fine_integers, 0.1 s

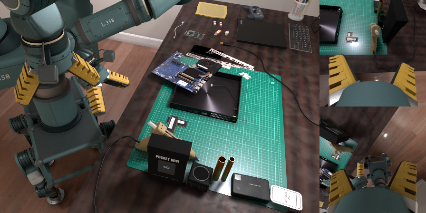R 545 11 320, 0 0 -100, 0 -100 0, 87. L 446 145 157, 56 42 -72, 60 -80 0, 87. Camera 947 -8 653, -61 36 -71, 47 88 4
54463,1126,32013,-31412,-5,-21,8699,44560,14540,15681,-25668,-8596,-10437,8694

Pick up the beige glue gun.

54461,1126,32013,-31412,-5,-19,4696,44672,14628,15681,-25665,-8599,-10432,5292
